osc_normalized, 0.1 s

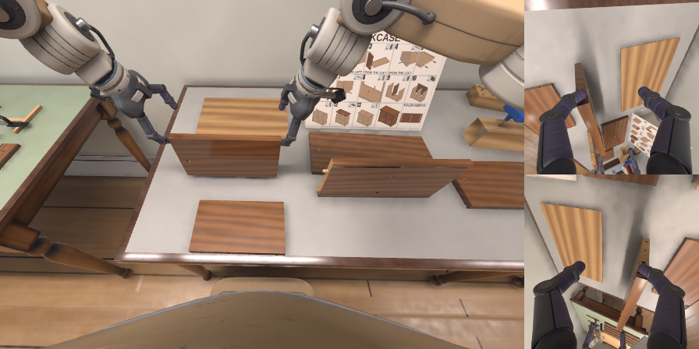R 495 -47 185, 33 23 -91, -94 -2 -35, 81, tips 0 -48 146, 0 49 147. L 496 236 185, 32 -24 -92, 94 -3 34, 78, tips 0 48 146, 0 -46 147. Base. Head 1 55. Camera 98 2 537, 56 0 -83, 1 -100 0

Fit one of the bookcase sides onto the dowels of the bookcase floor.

[0.000, 0.000, 0.000, 0.000, 0.000, 0.000, -0.20, 0.000, 0.000, 0.000, 0.000, 0.000, 0.000, 0.000, 0.000, 0.000, 0.000, 0.000, 0.000, -0.21, 0.000, 0.000, 0.000, 0.000, -0.011, -0.001, 0.000, 0.000, 0.000, 0.000, 0.000]
